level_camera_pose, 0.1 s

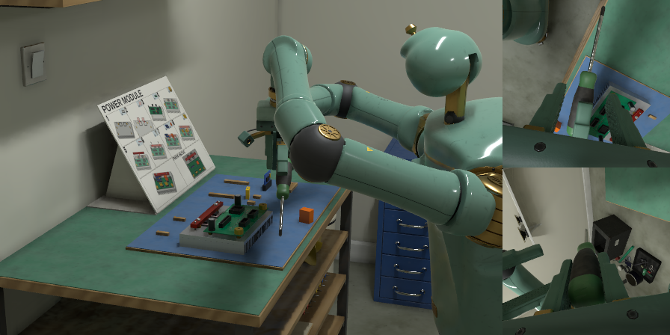R 67 503 1625, -3 48 -88, 4 88 48, 29. L 69 459 1579, 0 99 11, -100 -1 7, 48. Camera 702, 0 29 96, 100 -1 0
R517626656497548412504588548029 L517615645500599511400499507048

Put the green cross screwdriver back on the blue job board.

R517626656497548412504588547019 L517619645500599511400499507048
